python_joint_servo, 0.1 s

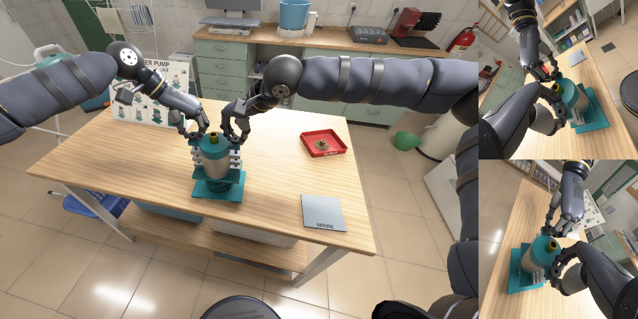R joints 105 38 -98 109 82 -55 34, 525 -44 239, -1 0 -100, 74 68 0, 19, tips 14 30 124, 24 64 125, 6 62 125, -9 41 57, -21 41 52. L joints 96 35 -89 82 121 -69 -49, 556 78 238, 0 0 -100, 4 100 0, 18, tips 14 -30 124, 25 -64 126, 6 -63 124, -10 -41 57, -21 -40 52. Torso joints 756. Base. Head -6 48. Camera 130 -9 586, 67 -7 -74, -11 -99 0
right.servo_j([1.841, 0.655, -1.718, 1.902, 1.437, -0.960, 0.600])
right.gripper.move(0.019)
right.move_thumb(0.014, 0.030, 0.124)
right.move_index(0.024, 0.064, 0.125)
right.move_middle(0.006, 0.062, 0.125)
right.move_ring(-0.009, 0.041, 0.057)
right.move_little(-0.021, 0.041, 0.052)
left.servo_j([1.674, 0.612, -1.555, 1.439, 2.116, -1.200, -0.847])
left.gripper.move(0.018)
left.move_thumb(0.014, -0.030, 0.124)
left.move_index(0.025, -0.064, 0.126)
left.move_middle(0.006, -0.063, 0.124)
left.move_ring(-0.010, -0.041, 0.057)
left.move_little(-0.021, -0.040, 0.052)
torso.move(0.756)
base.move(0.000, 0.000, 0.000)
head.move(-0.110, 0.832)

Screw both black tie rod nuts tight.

right.servo_j([1.903, 0.584, -1.771, 1.963, 1.247, -1.118, 1.129])
right.gripper.move(0.004)
right.move_thumb(0.018, 0.049, 0.117)
right.move_index(0.022, 0.053, 0.121)
right.move_middle(0.006, 0.054, 0.121)
right.move_ring(-0.010, 0.041, 0.056)
left.servo_j([1.633, 0.494, -1.494, 1.240, 2.198, -1.465, -1.227])
left.gripper.move(0.003)
left.move_thumb(0.018, -0.051, 0.117)
left.move_index(0.022, -0.051, 0.122)
left.move_middle(0.005, -0.055, 0.121)
left.move_ring(-0.010, -0.042, 0.056)
left.move_little(-0.021, -0.041, 0.051)
